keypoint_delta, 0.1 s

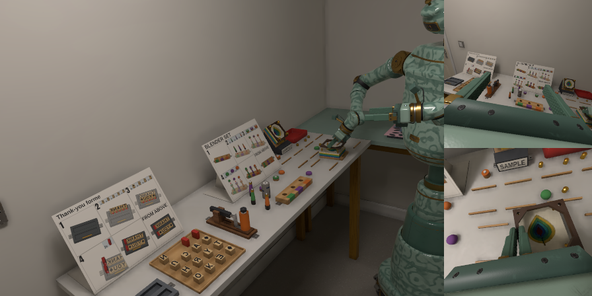R 495 757 1781, -52 77 36, 57 0 82, 6. L 470 403 1180, -88 7 46, 47 11 88, 110. Base. Camera 837, -5 37 93, 99 12 0

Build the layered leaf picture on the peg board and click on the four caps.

R496503503503501504498501497 L500500500 B500500500
